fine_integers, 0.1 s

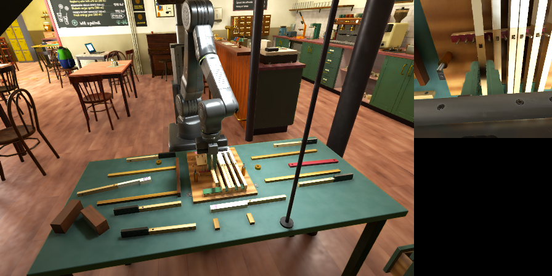R 475 44 827, 4 0 -100, 0 100 0, 9. Base. Camera 1131 -67 1323, -86 12 -49, 16 99 -3
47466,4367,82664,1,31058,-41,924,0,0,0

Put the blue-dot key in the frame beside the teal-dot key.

47428,4295,81790,1,31059,-43,24,0,5,1
